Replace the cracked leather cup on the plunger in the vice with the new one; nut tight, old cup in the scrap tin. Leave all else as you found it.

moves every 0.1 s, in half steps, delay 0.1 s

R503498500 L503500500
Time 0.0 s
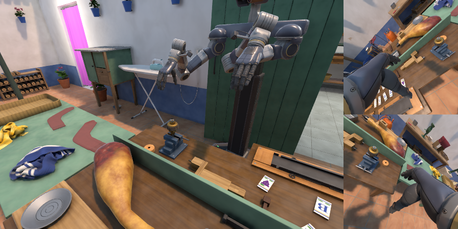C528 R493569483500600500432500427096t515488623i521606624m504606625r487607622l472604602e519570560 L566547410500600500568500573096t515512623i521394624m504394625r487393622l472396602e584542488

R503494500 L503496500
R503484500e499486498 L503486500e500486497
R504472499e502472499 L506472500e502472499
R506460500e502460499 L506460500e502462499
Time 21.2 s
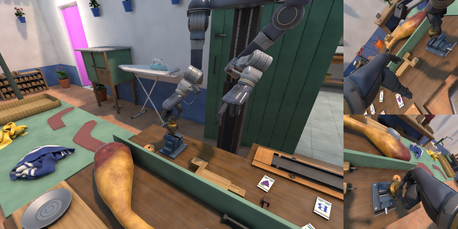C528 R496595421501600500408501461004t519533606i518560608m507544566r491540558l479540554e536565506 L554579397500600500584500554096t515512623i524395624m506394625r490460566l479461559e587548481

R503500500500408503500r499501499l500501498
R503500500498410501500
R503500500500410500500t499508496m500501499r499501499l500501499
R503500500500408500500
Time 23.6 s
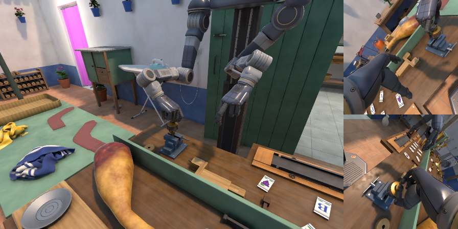C528 R496595420500600500584500445014t518527606i517567608m507544568r490540560l478540554e518558489 L554579397500600500584500554096t515512623i524395624m506394625r490460566l479461559e587548481

R501500504500600500500r500500502
R503498503500600500500m500500502r500500502
R503498503500598500500r500500502l500500502
R503498503500596500500r500500502
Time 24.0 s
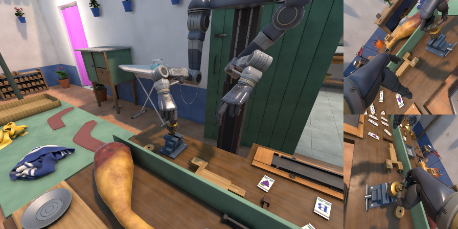C528 R496595420500600500522500402012t517527606i517567608m507543573r490540563l479538557e532564503 L554579397500600500584500554096t515512623i524395624m506394625r490460566l479461559e587548481

R504500502500594500500r500500502
R503500500498590501500l500501501
R503498500498588501500
R504498502500592500500
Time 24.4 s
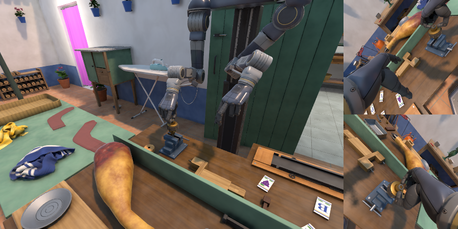C528 R496595421500600500453500412012t517528606i517566608m507544574r490540565l478539559e538565512 L554579397500600500584500554096t515512623i524395624m506394625r490460566l479461559e587548481

R504500502500596500500
R503500500500598500500
R503500500500600500500
R503498500502602499500
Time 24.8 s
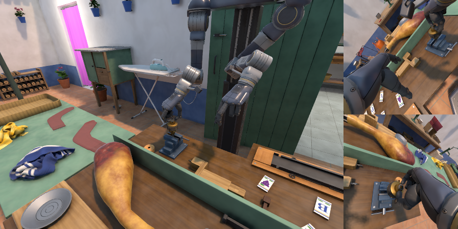C528 R496595421500600500407500464012t517528606i517566608m507544574r490540566l478539559e536565506 L554579397500600500584500554096t515512623i524395624m506394625r490460566l479461559e587548481

R503498503502602499500
R503498503502600499500
R503498500502594499500t500504500i500496500
R504498499502560499500t500505500i500495500
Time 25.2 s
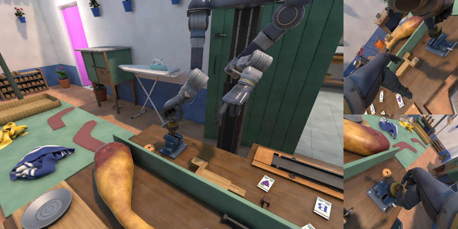C528 R497595421500600499408500539012t517528606i517566608m507544574r490540566l478539559e534560487 L554579396500600500584500554096t515512623i524395624m506394625r490460566l479461559e587548481

R504498502500522500500i501495500
Ri501495500
Rt500501500i500500499
R501500502t500499499i500498499
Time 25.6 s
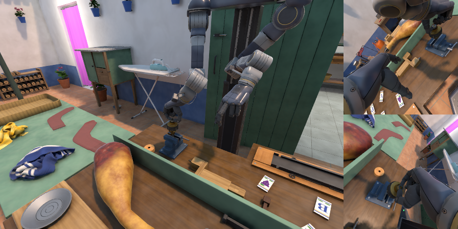C528 R497595421500600500422500562005t518532606i518562608m507544574r490540566l478539559e534557480 L554579396500600500584500554096t515512623i524395624m506394625r490460566l479461559e588548481

Rt500503497i501495497m500500498r500501498l501500498
Rt501507496i502491496m500500497r500500497
Rt501508497i502491496m500500497r500500497l501501497
R500498500500476500500t501508497i502489496m500500497r500500497
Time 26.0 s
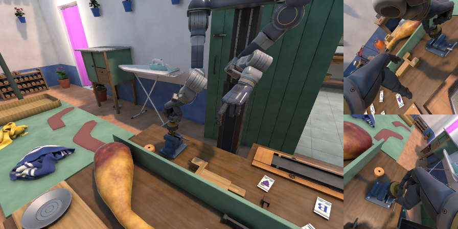C528 R497595421500600500422500562005t518533605i519561607m507544572r490540564l479539558e533557480 L554579397500600500584500554096t515512623i524395624m506394625r490460566l479461559e587548481

R498498501500436500500i501489495m500500497r500500497l501500498
R498500501498408501500t501509496m500500497r500500497l500500498
R498500501498400501500m500500497l500500498
R498500501500400500500m500500497r500501497l500500498
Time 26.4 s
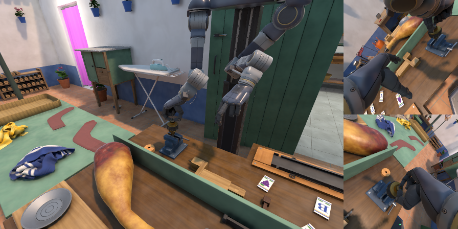C528 R497595421500600499403501526004t518533606i518560608m507544568r490540560l479540555e533561490 L554579397500600500584500554096t515512623i524395624m506394625r490460566l479461559e587548481

R500500500501400502500
R500500500500400503500m500500497r500501498l500501498
R500500500498402501500
R502500499500406500500
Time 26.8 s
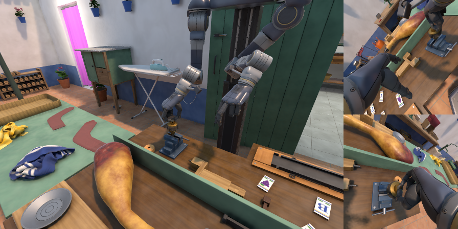C528 R496595421501600500413500451004t518533606i518560608m507544565r490541558l479540553e536565508 L554579397500600500584500554096t515512623i524395624m506394625r490460566l479461559e587548481

R503500500498410501500t500509496m500501499r499501499l500501499
R503500500498412501500
R503500500501410502500
R503500500501408502500r500502499
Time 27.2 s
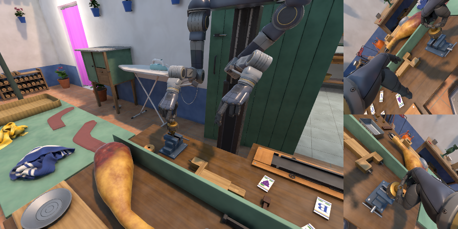C528 R496595420501600500464500407005t518533606i518560608m507545563r490542556l478542551e538565511 L554579397500600500584500554096t515512623i524395624m506394625r490460566l479461559e587548481

R503500500498404501500
R503500500498402501500
R503500500500400500500
R506500500500398500500e437474430
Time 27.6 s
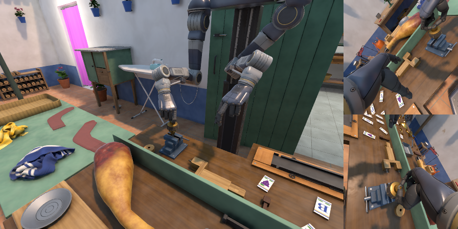C528 R496595420500600500534500406005t518533606i518560608m507545563r490543556l478542551e530563501 L554579397500600500584500554096t515512623i524395624m506394625r490460566l479461559e587548481

R504500502500400500500
R504500502498400501500
R504500502498400501500
R504500502500400500500
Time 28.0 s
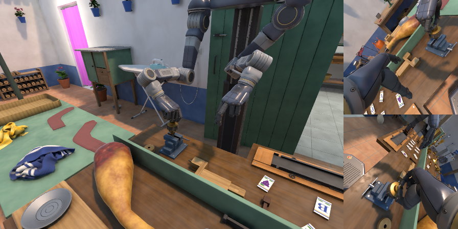C528 R496595419500600500590500456005t518533606i518560608m507545563r490543556l478542551e516557487 L554579396500600500584500554096t515512623i524395624m506394625r490460566l479461559e588548481

R504500502500400500500
R504500502498404501500t501507497i502491495
R503500503498438501500t500503499i501496498
R503500503500482500500t500499500i500501500
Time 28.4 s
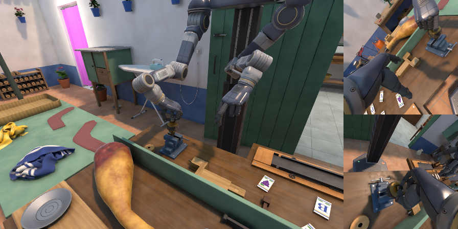C528 R497595419500600500595500530005t518533606i518560608m507545563r490543556l478542551e506546474 L554579397500600500584500554096t515512623i524395624m506394625r490460566l479461559e588548481

R500500503500534500500t500498500i500502500
R500500503500578500500t500496500i499504500
R500500503499596498500t500495500i499504500
R498498501499600498500i499504499m500499505r500499502l500500502
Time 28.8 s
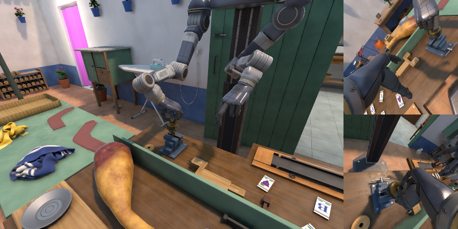C528 R497595420500600500599500511008t518530606i518563608m507545563r490543556l478542551e508549477 L554579396500600500584500554096t515512623i524395624m506394625r490460566l479461559e588548481

R498498501500600500500t500499500m500499506r500498506l501498505
R501500502501600502500m500500506r500498504l500499503
R501500502500600500500m500500506r500498506l501498505
R501498502500600500500m500500505r500499505
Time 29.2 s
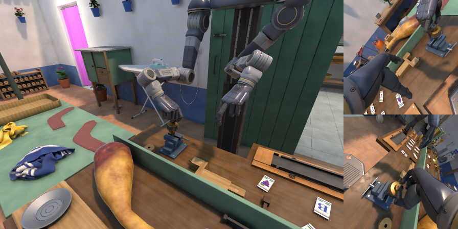C528 R496595420500600500579500439013t518527606i517567608m507544569r490541560l478540555e519559490 L554579397500600500584500554096t515512623i524395624m506394625r490460566l479461559e587548481

R501498504500600500500
R501498504500598500500m500500502r500500502l500500502
R503500503500596500500
R504500502500596500500r500500501
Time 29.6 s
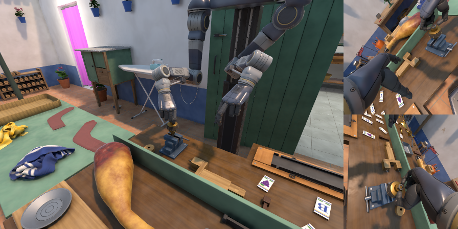C528 R496595420500600500515500401013t518527606i517567608m507544574r490540565l479539559e533564504 L554579397500600500584500554096t515512623i524395624m506394625r490460566l479461559e587548481

R504498502500594500500
R504498502500592500500
R504500502500592500500
R503500500500594500500
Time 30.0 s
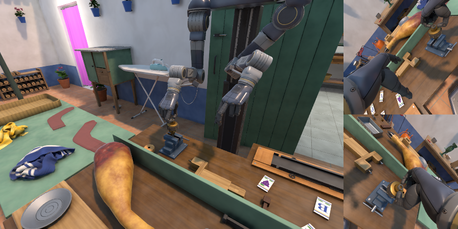C528 R496595421501600500447500415013t518527606i517567608m507544574r490540566l478539560e538565512 L554579397500600500584500554096t515512623i524395624m506394625r490460566l479461559e587548481

R503498500500596500500
R501498502500600500500
R501500502501602502500
R504500502503602500500
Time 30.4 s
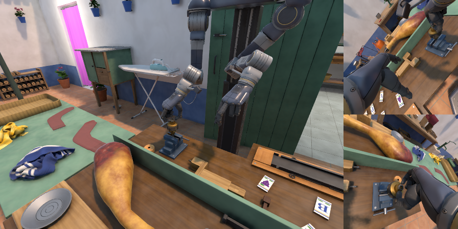C528 R496595421501600499404500472013t518527606i517567608m507544574r490540566l478539560e536564504 L554579397500600500584500554096t515512623i524395624m506394625r490460566l479461559e587548481

R504498502502600499500
R503498500502600499500
R503498500502578499500t500505500i501495500
R504498502500538500500
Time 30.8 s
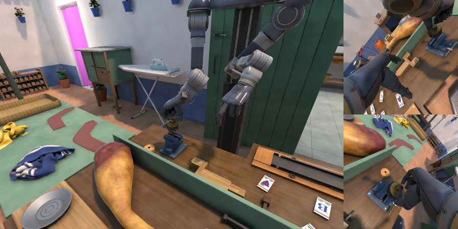C528 R497595421500600500412500547013t518527606i517567608m507544574r490540566l478539560e534559484 L554579396500600500584500554096t515512623i524395624m506394625r490460566l479461559e587548481

R503500503500512500500i501495500
Ri500495500
Rt500499500i499500500
R501498502t500500498i500497498m500500499r500500499l501500499
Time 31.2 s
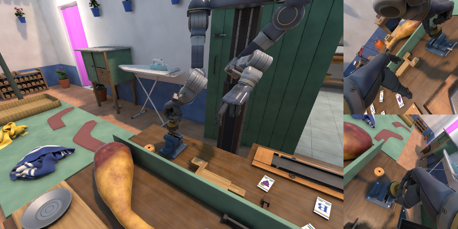C528 R497595421500600500422500562005t518532606i518561608m507544574r490540566l478539560e534557480 L554579397500600500584500554096t515512623i524395624m506394625r490460566l479461559e588548481

Rt500505497i501494496m500500497r500500497l501500497
R501498502500476500500t501508496i502491495
R501498502500436500500m500500497r500500497l501500497
R498498501500408500500t501508497i502490496m500500497r500500497
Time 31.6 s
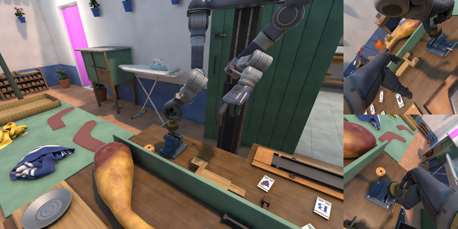C528 R497595421500600500414500550005t518532605i518561607m507544571r490540563l479539557e534558481 L554579396500600500584500554096t515512623i524395624m506394625r490460566l479461559e587548481

R498500501498400501500t500508497m500500497l501500498
R498500501498400501500m500500497r500500497l500500498
R500500500500400500500m500500497l500500498
R500500500500402500500
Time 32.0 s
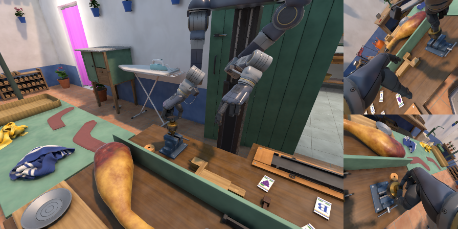C528 R496595421500600500403500477004t518533606i519560608m507544567r490540560l479539554e535564500 L554579397500600500584500554096t515512623i524395624m506394625r490460566l479461559e587548481

R500500500500404500500i501490494m500500497r500501498l500501498
R503500500500406503500
R503500500500408503500
R503500500500408500500m500501498r499501499l500501499
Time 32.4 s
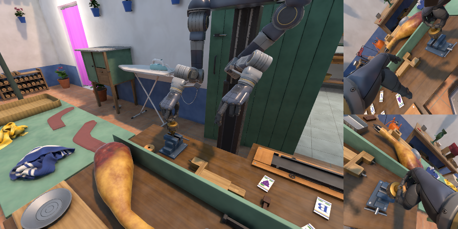C528 R496595421500600500442500418004t518533606i518561608m507544564r490541558l479540552e538565512 L554579397500600500584500554096t515512623i524395624m506394625r490460566l479461559e587548481

R503500500500406500500
R503502500500404500500
R503502500500402500500i502489494r500501499l500501499
R503500500500400500500
